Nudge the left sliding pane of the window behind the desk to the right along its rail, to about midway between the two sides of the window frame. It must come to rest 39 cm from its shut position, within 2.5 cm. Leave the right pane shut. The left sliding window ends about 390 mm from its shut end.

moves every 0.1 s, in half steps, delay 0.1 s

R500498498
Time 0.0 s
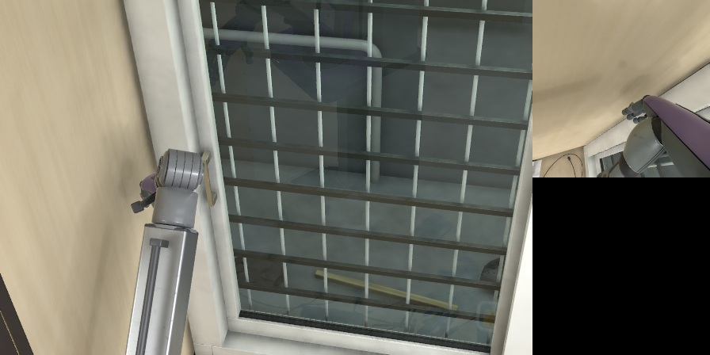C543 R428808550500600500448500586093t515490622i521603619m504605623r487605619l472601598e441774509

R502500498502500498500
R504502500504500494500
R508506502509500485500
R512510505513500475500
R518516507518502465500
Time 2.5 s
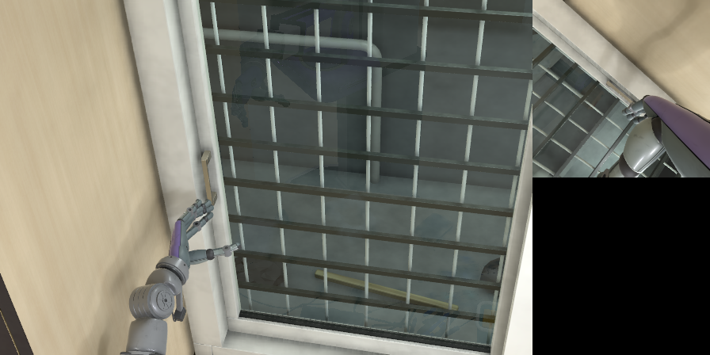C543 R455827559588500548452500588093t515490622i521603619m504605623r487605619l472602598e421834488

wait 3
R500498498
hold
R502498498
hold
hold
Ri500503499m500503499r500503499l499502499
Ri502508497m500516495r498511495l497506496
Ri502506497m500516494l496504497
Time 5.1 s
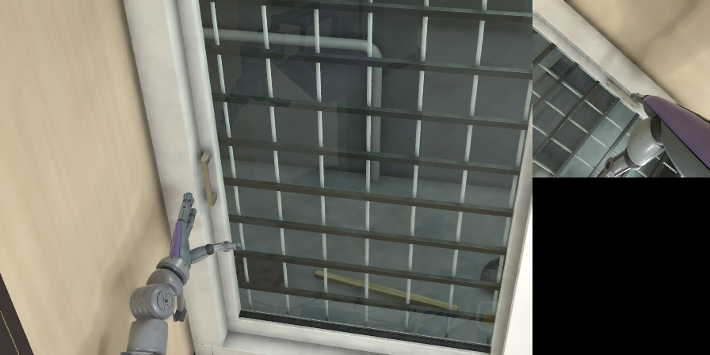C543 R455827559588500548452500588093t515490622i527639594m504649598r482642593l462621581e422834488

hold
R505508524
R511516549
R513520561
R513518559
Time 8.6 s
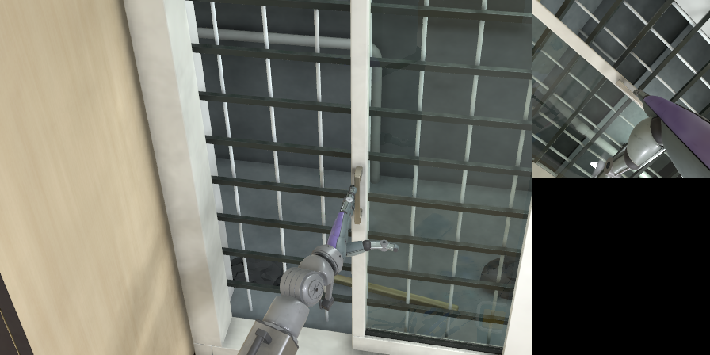C543 R538833559597499523477501597093t515490622i527644586m504653592r481645587l462621581e484837499

R567498474i501489512m502489512r503491511
R553500477i500489512m502489511
R541500480i499489512m501489511
R531500482500506500500i499490511r502492510
Ri498490510m500492508r502491510
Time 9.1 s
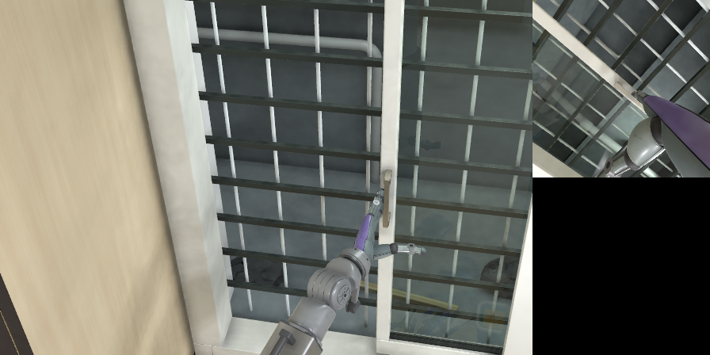C543 R550833556597500522478500597093t515490622i528641591m505648598r483642592l462621581e494837498

Ri498490510m499494506r502492509
Ri497490510m499497504r501497503
Ri498492509m499498503r501501499
Ri498493508m500499502r501503495
R513498487i499493508m500499502
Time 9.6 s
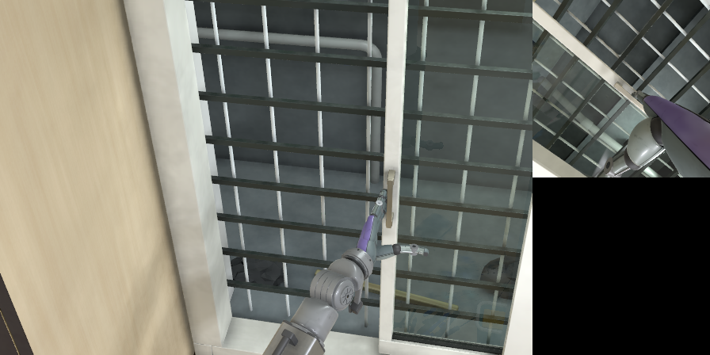C543 R551833556598500522478500598093t515490622i526641591m504650597r482642592l462621581e495837497

R509498489i499491510m501499501r501503495
R501498486i500490512m501501499r500501499
R489496479i500489512m502502497r499498503
R476496465i501489512m502503495r499496505
R467496454i502493508m501501498
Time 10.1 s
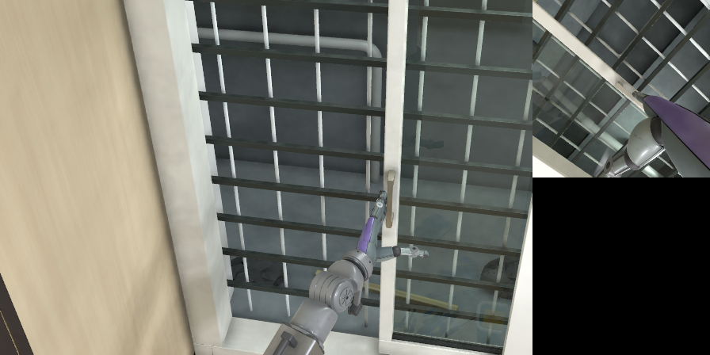C543 R550833554598500521479500598093t515490622i526641591m505652594r483645588l462621581e494837496

R459498446m499498502r500498503
R453498443i500505495m499496506
R455498440i499506494
R456498438i499505494
R462498438
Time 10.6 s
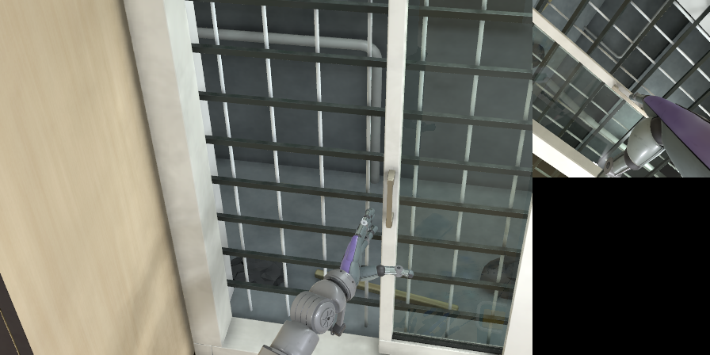C543 R541833541598500520480500598093t515490622i527637596m505651596r482642593l462621581e484838484

R467498442
R473498453i500501499r500500499
R478498467
R485498481
hold
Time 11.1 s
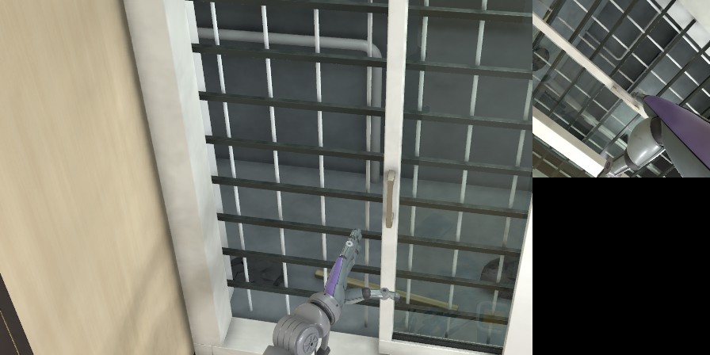C543 R533833528598500520480500598093t515490622i527640592m505650597r482642592l462621581e476839472

R498498498
hold
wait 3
R496498498
hold
hold
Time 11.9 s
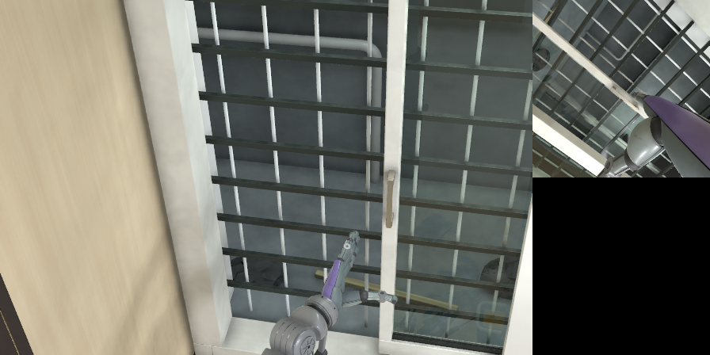C543 R532833527598500520480500598093t515490622i527640592m505650597r482642592l462621581e475839471

hold
hold
hold
hold
hold
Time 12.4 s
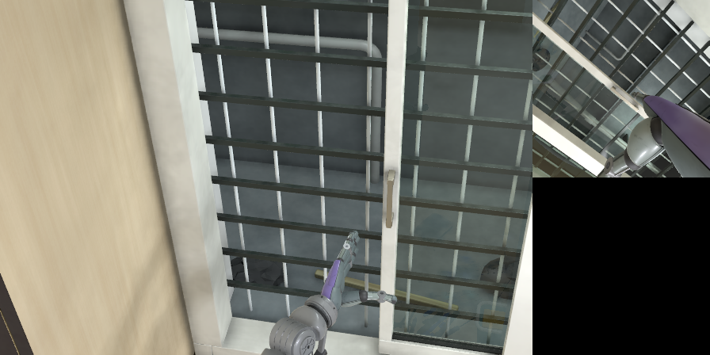C543 R532833527598500520480500598093t515490622i527640592m505650597r482642592l462621581e475839471

hold
hold
hold
hold
hold
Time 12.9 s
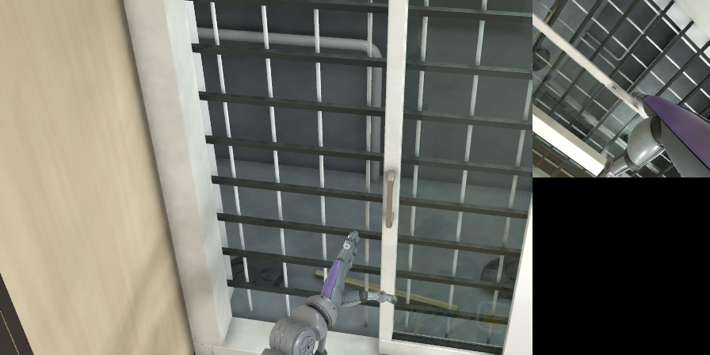C543 R532833527598500520480500598093t515490622i527640592m505650597r482642592l462621581e475839471

done
